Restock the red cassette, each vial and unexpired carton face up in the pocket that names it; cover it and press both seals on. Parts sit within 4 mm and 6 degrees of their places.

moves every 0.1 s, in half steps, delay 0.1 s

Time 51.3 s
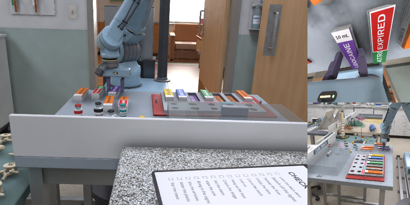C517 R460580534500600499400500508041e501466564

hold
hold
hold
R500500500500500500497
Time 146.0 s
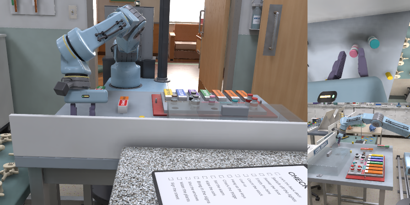C517 R454575425503595469401500489032e479514517

R502522500
R500514500
hold
hold
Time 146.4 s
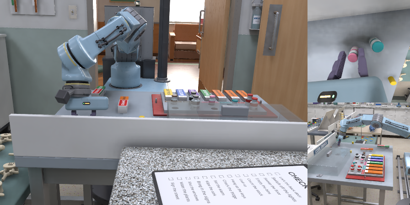C517 R454579425503595468401500489032e480515516

R500500500498500500486
hold
hold
hold
R500496500
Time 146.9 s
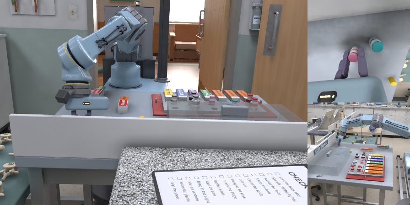C517 R454579425503595468401500489020e480515516

R500478500
R502456502
R516434509
R531422519
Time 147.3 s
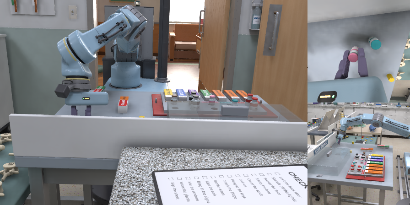C517 R454574425503595468401500489020e480513517

R555430532
R570446543
R584466550502502500500
R586480554
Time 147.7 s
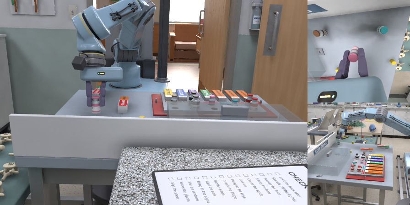C517 R465560431504594467401500489020e489501525

R590490554
R588496554
R588500554
R592500556500502500500
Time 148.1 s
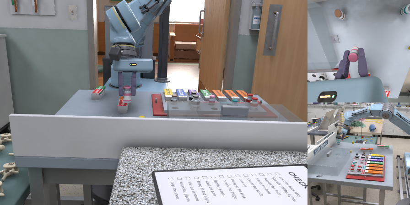C517 R484557443503595468400500490020e504491536

R590500556e564482555
R590500556e562486557
R588502554
R588500554500502500500
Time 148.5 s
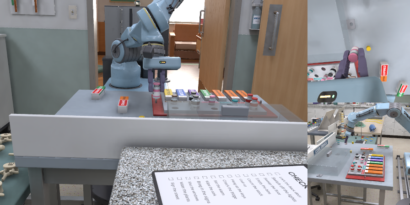C517 R504557456503595468400500491020e518487549

R590500554
R590500554
R588502554502502500500
R588506554
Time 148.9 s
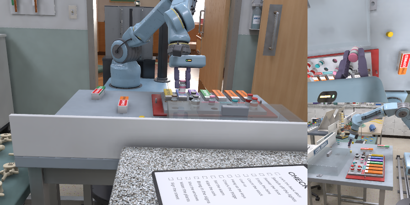C517 R524557468503595468400500492020e529484562

R588514554
R586524552
R574540545
R561554537
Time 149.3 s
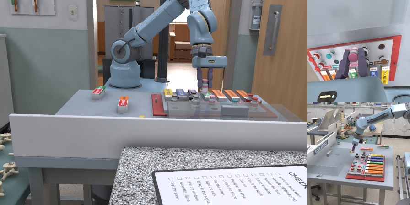C517 R543560479503595469400501493020e538486573

R535554521
R514544509
R504526502500502498500
hold
